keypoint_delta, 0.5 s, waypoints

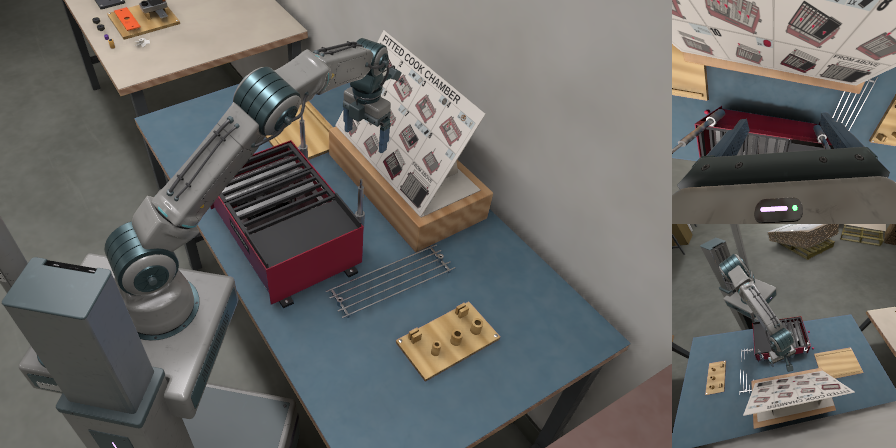R 68 989 1198, 0 100 0, 72 0 -70, 103. Base. Camera 1252, 0 74 68, 100 0 0

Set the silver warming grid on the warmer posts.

R562567352523500516479498481 B500500500
